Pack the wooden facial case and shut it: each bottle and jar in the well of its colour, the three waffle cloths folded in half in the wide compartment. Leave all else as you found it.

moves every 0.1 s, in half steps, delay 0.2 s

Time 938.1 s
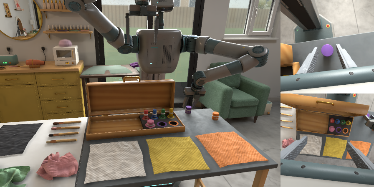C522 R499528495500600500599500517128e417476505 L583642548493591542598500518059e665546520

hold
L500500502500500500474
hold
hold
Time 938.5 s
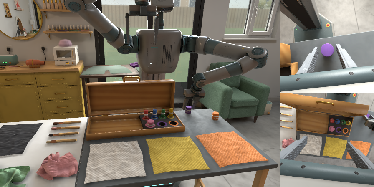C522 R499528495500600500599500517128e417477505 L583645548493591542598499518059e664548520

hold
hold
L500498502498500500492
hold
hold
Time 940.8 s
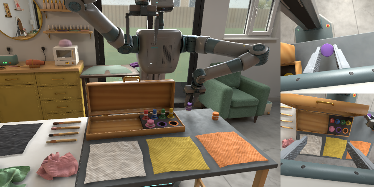C522 R499528495500600500599500517128e417477505 L582638547493591541598499518039e665544520

L498484496
L498484496
L498484496e498484498
L499484494e500482498
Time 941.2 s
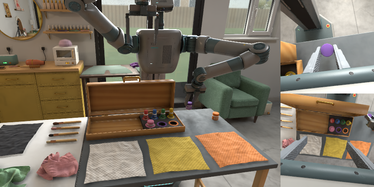C522 R499528495500600500599500517128e417477505 L582636547493591541598499518039e665542520

L499484494e500482498
L499486494
L499486494
L499486494
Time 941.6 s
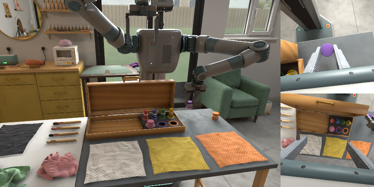C522 R499528495500600500599500517128e417476505 L582633546493591541598500518039e665539520

L498488496
hold
hold
hold
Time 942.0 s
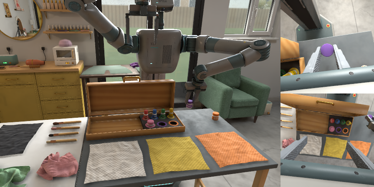C522 R499528495500600500599500517128e417476505 L582631544493591541598500518039e665538520

hold
L500498498
L499498494
L497498488
L498498484
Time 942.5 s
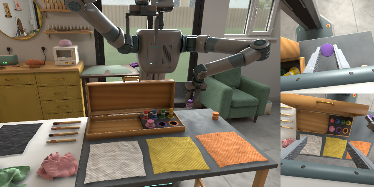C522 R499528495500600500599500517128e417476505 L582631544493591541598500518039e665537520

L496498479
L495498473
L494498467
L493498461
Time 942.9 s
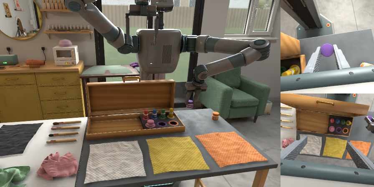C522 R499528495500600500599500517128e417476505 L582631541493591541598499518039e664537519

L489498454e484490484
L486498450
L481498443
L477500441
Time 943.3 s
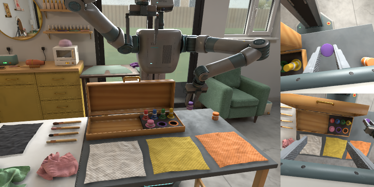C522 R499528495500600500599500517128e417476505 L581631534493591541598499518039e663536518

L473500438
L471498438
L467498438
L465498439
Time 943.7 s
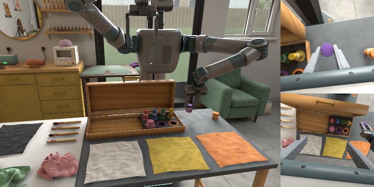C522 R499528495500600500599500517128e417476505 L577631524493591542598499518039e658536514

L461498441e456498466
L459498443
L456498444
L454500448
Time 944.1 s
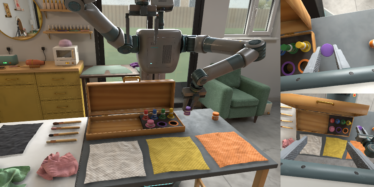C522 R499528495500600500599500517128e417476505 L571631514493591542598499518039e652536509

L449500452
L445500457
L440500463
L437500470e439508469
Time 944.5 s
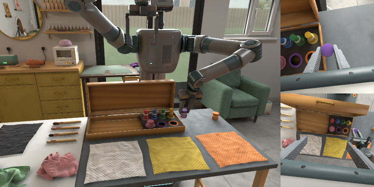C522 R499528495500600500599500517128e417476505 L564631506493591542598499518039e644537503

L432500476e439510470
L432502480e433506470
L431504484
L431508484
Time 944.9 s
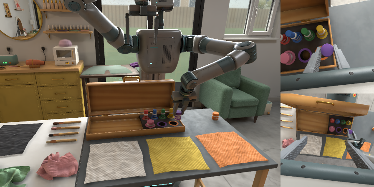C522 R499528495500600500599500517128e417476505 L553631501493591542598499518039e634538498

L433508486
L435508486
L443508489
L449508492
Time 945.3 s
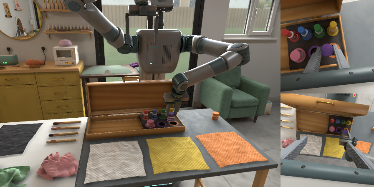C522 R499528495500600500599500517128e417476505 L542633498493591542598499518039e624540494

L458506495
L464506496
L474504497
L482502498500500502500
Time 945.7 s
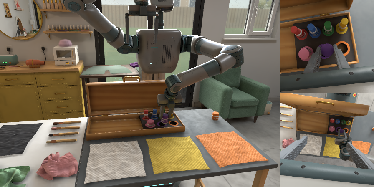C522 R499528495500600500599500517128e417476505 L534634496493591542598499518039e615542491

hold
L496498502
hold
hold
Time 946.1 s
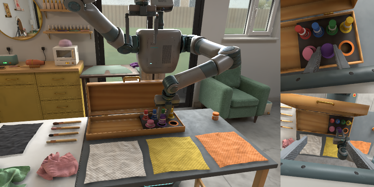C522 R499528495501600500599500517128e417476505 L531635495493591542598500518039e612543491

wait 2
L504502502
L504508502
L504512502
L502512502
L502512502e494506499
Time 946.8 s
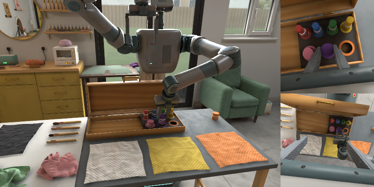C522 R499528495501600500599500517128e417476505 L531635495493591541598500518039e612544491

L502512502e494506499
L502512502e496506500
L502512502
L502512502
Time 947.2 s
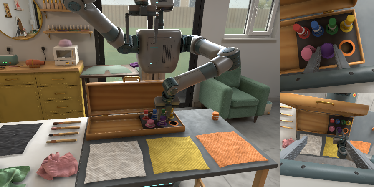C522 R499528495501600500599500517128e417476505 L531638495493591542598500518039e612545491

L502512502
L502514502
L502514502
L502514502
